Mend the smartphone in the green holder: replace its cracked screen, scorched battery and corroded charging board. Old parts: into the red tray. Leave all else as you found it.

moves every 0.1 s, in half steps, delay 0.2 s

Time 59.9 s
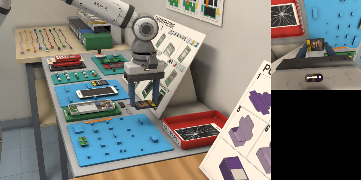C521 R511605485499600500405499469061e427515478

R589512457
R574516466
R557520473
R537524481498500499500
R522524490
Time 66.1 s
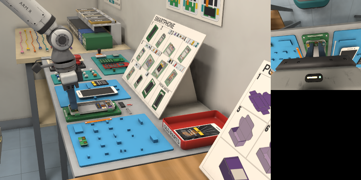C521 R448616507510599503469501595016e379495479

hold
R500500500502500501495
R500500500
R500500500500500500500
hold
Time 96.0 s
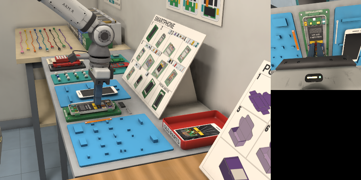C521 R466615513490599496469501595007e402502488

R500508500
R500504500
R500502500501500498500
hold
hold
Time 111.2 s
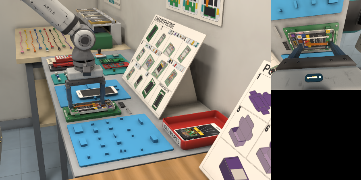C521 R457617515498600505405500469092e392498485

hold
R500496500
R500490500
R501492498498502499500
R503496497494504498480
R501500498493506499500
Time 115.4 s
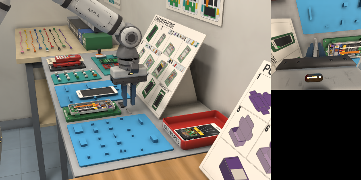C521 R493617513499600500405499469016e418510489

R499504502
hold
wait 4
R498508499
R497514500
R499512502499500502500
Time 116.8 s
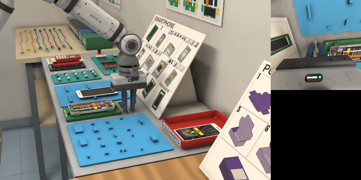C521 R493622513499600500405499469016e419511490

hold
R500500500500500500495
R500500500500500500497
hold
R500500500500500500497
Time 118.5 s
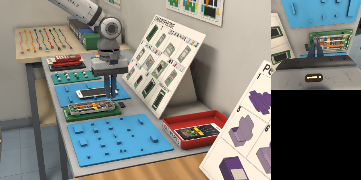C521 R474609514499600500405499469007e400501487

R476524500
R492522501
R500512500
hold
hold
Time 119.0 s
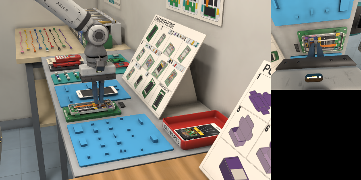C521 R468615514499600500405499469007e399500487

R500500500
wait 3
R500504500
R500510500
R500510500
R500506500500498500500
hold
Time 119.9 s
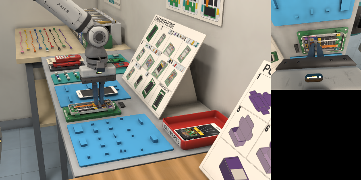C521 R468616514499600500405499469007e400501487

hold
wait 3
R500500500500500500508
hold
hold
hold
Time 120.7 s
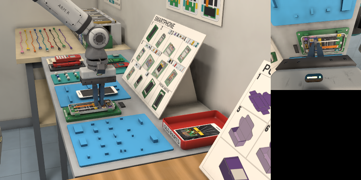C521 R468617514499600500405499468012e400501487

hold
hold
R500496500
R500492500
R500492500
R500496500500500500492
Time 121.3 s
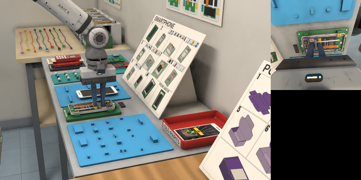C521 R468616514499600500405499468015e399501487

hold
R500500500501500498500
R500504500
R498506499
R500506500
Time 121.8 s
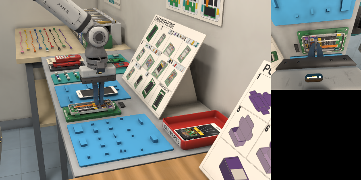C521 R468616514499600500405499468004e399501487

R500504500
R500504500
hold
hold
R500494500
R500486500500502500540
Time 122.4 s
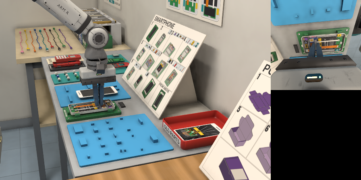C521 R468616514499600500405499468004e399501487

R502480501502508501540
R505480504504518501540
R511482509506532502538
R515482513509546502500
R521486518513558500500
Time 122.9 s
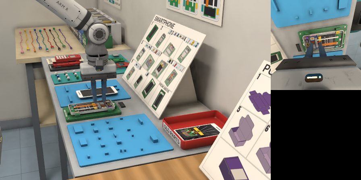C521 R469612515499600503402499482028e398500486

R527488521514568499500
R533490523514576496500
R537494524515578495500
R536498523515580492500
R534502521515578489500
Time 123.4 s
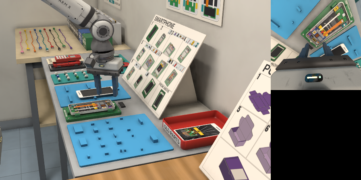C521 R477609521507599514411500545048e399501486

R533504520513574488500
R531508516510566488500
R525514514506556490500
R519516508504544493500
R512522505502528494500
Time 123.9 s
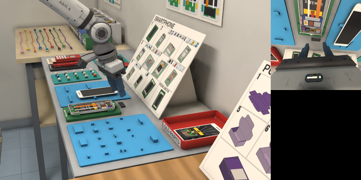C521 R486611525526596513456500590048e400501488

R506528502501516496500
R502528501
R500524500
R498514499
R500504500
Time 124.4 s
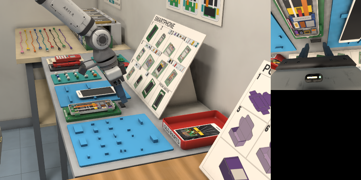C521 R487618526531595509470500595048e403503491

R500500500
hold
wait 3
R497506500
R496512502502502501500
R497512503
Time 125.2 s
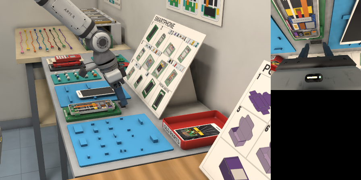C521 R487619526531595509470500595048e404503491

R500508500
hold
R500502500
R500500500500500500496
hold
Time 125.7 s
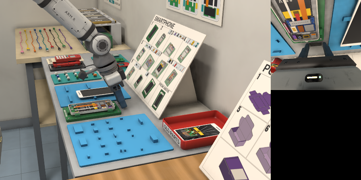C521 R487621526530595510471500596048e405504492

R500500500500500500496
R500500500500500500496
hold
R500500500500500500496
hold
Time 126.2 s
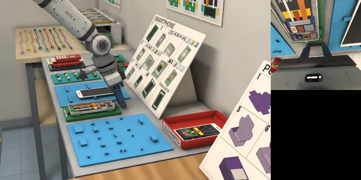C521 R487621526530595510471500596041e405504492

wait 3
R500484500
R496466499
R484452491
R467446483
R441458471
R417476461
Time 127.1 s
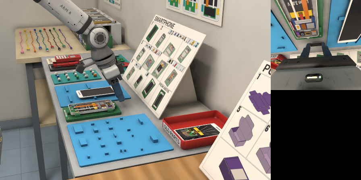C521 R483612524530595510471500596041e397500488

R407488455500498500500
R406496454
R411502456
R420508461
R434514467
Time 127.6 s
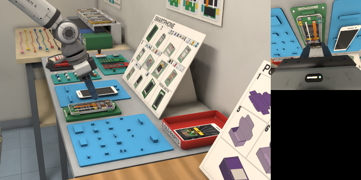C521 R459609513531595510470500595041e375494478

R448518474
R470522485
R488522495
hold
R500504500
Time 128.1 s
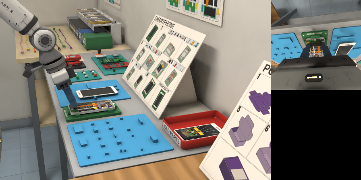C521 R448614508530595510470500595041e368494475

hold
hold
hold
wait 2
R503504500499498502500
R504510498
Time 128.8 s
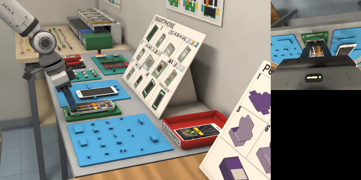C521 R448614508530595510470500595041e368494475

R503512500
R500510500
hold
hold
hold
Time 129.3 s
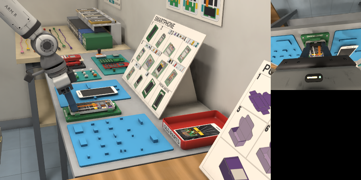C521 R448616507530595510469500595041e371494476

hold
hold
R502500501500500500509
R502500501500500500514
R502500501500500500507
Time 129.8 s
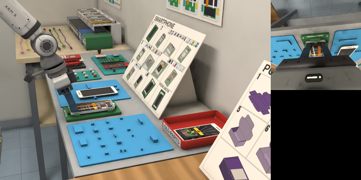C521 R448616507530595510469500595041e371494476

hold
hold
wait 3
R500492500
R500482500500500500533
R499476504500496500500
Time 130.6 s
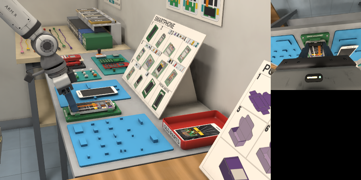C521 R448616507529595510469500595047e371494476

R501482508500490500500
R505486515499482502500
R509488521499474502500
R509490526497466503500
R508492528499458504500
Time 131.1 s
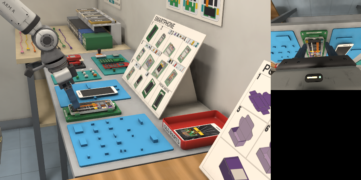C521 R449611510528595512459500591075e369494475

R510494532498450506500
R510494535496444505500
R509494536495438503500
R510494535495434503500
R510498535495430503500
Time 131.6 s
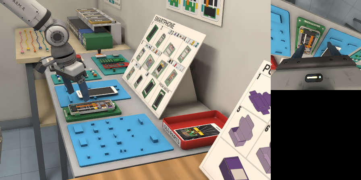C521 R452609518516597520423500564080e376494478

R510498535493426505500
R508498533493424502500
R510500532492422501500
R510500532491420498500
R511500530491418498500
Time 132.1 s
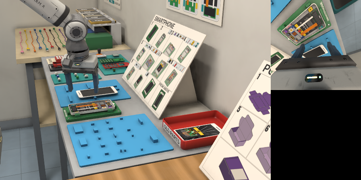C521 R454609528499598519400499501080e388497485

R511500530493418496500
R512502532494420495500
R514502530494422495500
R514502530494424495500
R514502527497426495500
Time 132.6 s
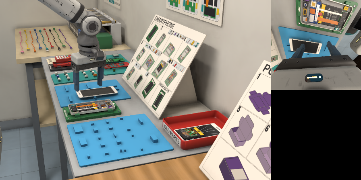C521 R457609536491599508427499431080e396500492

R512502526498430493500
R510504525498434493500
R512504526500440494500
R510506522500446494500
R510506519502450494500
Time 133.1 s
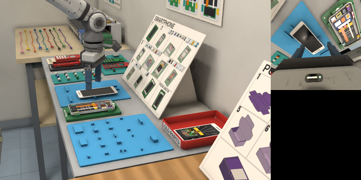C521 R461610543495600499486499401080e399503498

R509506518501458496500
R507506516501466496500
R505508515501476496500
R505510510501484498500
R503514505500490500500
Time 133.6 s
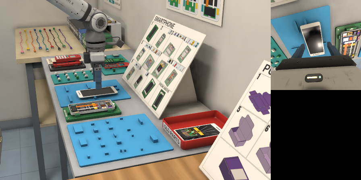C521 R463612549499600499526499403080e401504501

R502516501
hold
hold
R500500500
hold
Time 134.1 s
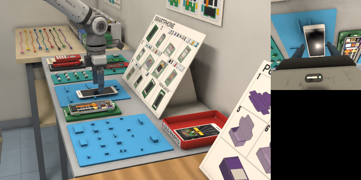C521 R464615550500600499532499405080e402505502

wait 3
R500514500502500501500
R499528502502498501500
R499526502
R498512499
hold
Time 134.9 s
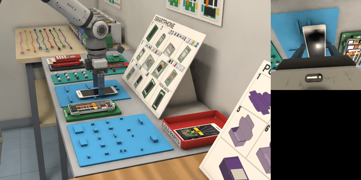C521 R464619550499600499532500405080e404507504

R500500500
R500500503501500498492
hold
hold
hold
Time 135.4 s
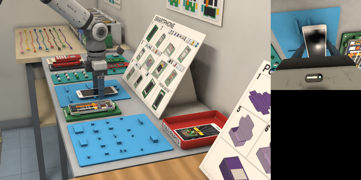C521 R464619550500600500533500405080e404507503

hold
hold
R498498499500500500492
hold
R500500500500500500492
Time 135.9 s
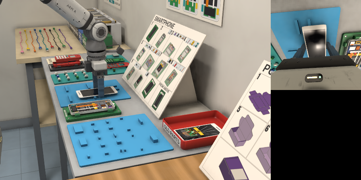C521 R464619550500600500533500405073e404506503

hold
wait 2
R500484500
R501468498
R500466494500504500500
R499474492499508502500
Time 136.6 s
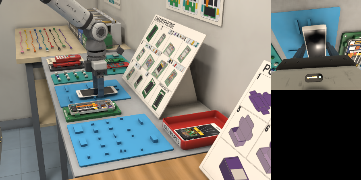C521 R464617550500600500533500405072e403506502

R498480487500516500500
R497484482500524500500
R497486476500534500500
R499490473500542500500
R499492470500548500500
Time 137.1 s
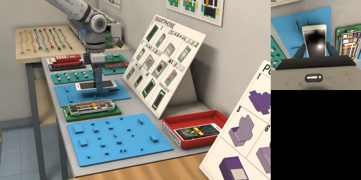C521 R463611546500600500518500402072e400503499

R498492469500554500500
R498494469500560500500
R498494469500566500500
R498496469499570502500
R498496469497574500500
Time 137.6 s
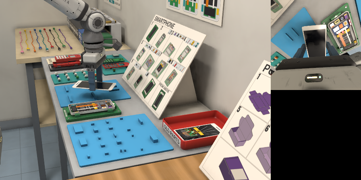C521 R463609538500600500467500405072e397501494

R499498467498576499500
R498498469500578500500
R498498469500582500500
R498498469500582500500
R498500469500580500500
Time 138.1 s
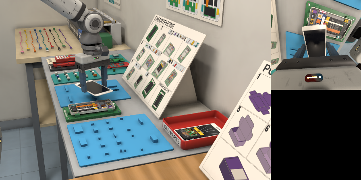C521 R462609530500600500413500450072e394499490

R499500470498580499500
R498502472497580500500
R496502473500578500500
R498502475500574500500
R498500475500572500500
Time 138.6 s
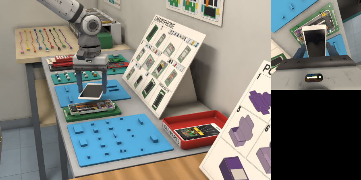C521 R462609522500600498403500524072e392498487

R498502477500568500500
R498504480500562500500
R499504483500556500500
R499504483500550500500
R499504483500542500500
